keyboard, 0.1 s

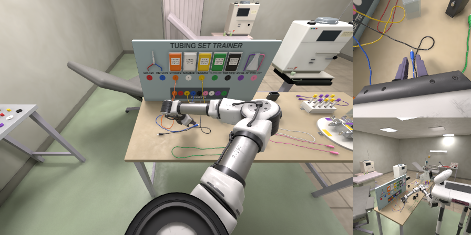R 95 559 525, 60 74 32, 47 0 -88, 21. Base. Head 0 45. Camera 624, 0 71 71, 100 0 0

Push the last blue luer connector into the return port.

> d3 f4 w3 e1
